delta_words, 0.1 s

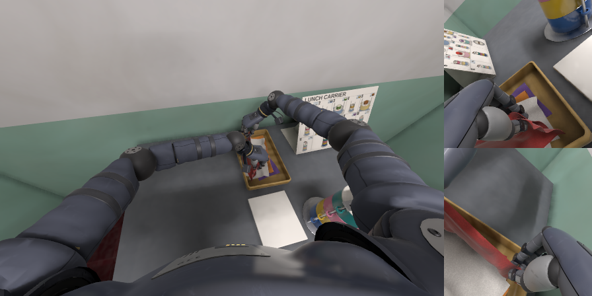R 141 595 511, 5 100 1, -99 5 -15, 0, tips 14 39 125, 20 53 126, 4 50 126, -12 47 122, -27 49 110. L 161 604 326, 5 100 0, -99 5 -14, 0, tips 14 -40 126, 22 -53 126, 3 -51 127, -13 -47 122, -28 -49 109. Base. Head -9 54. Camera 685, 0 81 58, 100 0 0

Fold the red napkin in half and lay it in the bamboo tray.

R right 9 down 5 away 2t503520492i500488496m500494498r500500500l500500500 L right 8 down 4 away 1 tipaway 0t503477491i498512495m501507497r500500500l500500500 B500500500 E500499
